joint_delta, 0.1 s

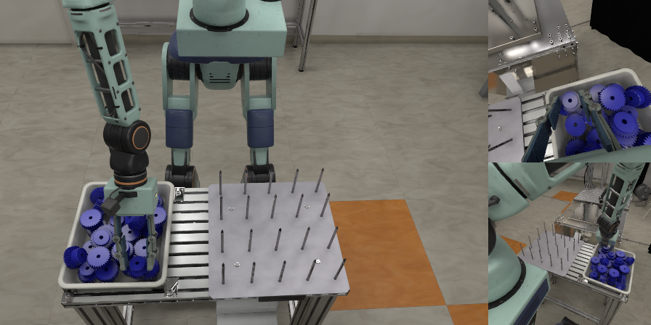R joints 39 61 17 110 -3 -15 -30, 557 -185 73, 49 -2 -87, -3 -100 0, 43. Torso joints 346. Base. Camera 958 -6 871, -64 6 -76, 5 100 4

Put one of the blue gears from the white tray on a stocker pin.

R500500500500500500500481 B500500500
